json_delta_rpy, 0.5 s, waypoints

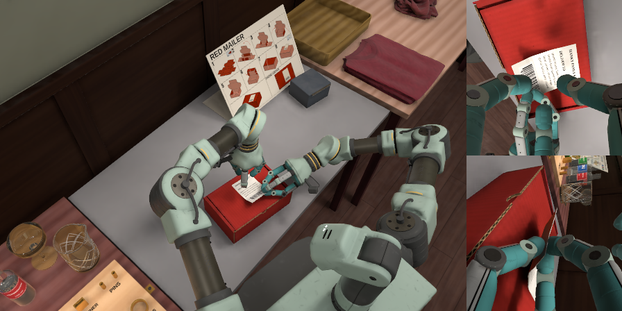R 430 -192 115, 20 94 -28, 67 8 74, 0, tips 0 -8 147, 7 4 146, -6 4 146. L 470 -137 200, 1 0 -100, 97 25 1, 29, tips 0 23 146, 19 -11 146, -19 -11 146. Base. Camera -17 297 1185, 46 -37 -81, -63 -78 0

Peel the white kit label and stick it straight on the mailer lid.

{"right": {"position": {"x": 0.1, "y": -0.4, "z": -1.8}, "rotation": {"roll": -0.3, "pitch": 3.6, "yaw": 0.0}, "thumb": {"thumb_x": 0.0, "thumb_y": 9.0, "thumb_z": -4.8}, "index": {"index_x": -6.2, "index_y": -7.7, "index_z": -4.4}, "middle": {"middle_x": 9.1, "middle_y": -8.7, "middle_z": -7.0}}, "left": {"position": {"x": -0.2, "y": 0.0, "z": 0.1}, "rotation": {"roll": -0.1, "pitch": 0.0, "yaw": 0.0}, "thumb": {"thumb_x": 0.0, "thumb_y": 0.3, "thumb_z": 0.1}, "index": {"index_x": 0.3, "index_y": -0.2, "index_z": 0.1}, "middle": {"middle_x": -0.2, "middle_y": -0.3, "middle_z": 0.1}}}
